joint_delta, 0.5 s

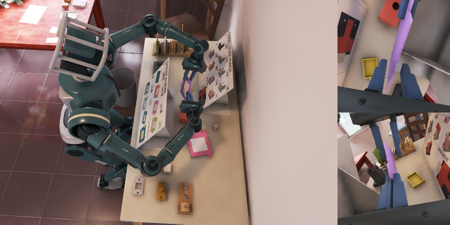R joints 67 32 -75 81 -31 47 -66, 516 29 162, -4 99 -16, 96 0 -27, 1. L joints 103 24 -101 65 121 -96 -47, 520 122 177, -27 -17 -95, -96 0 27, 26. Torso joints 309. Base. Camera 335 -819 1354, 5 53 -85, 100 -7 2

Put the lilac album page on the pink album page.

R503574498534547502610499 L551441490453470514582500
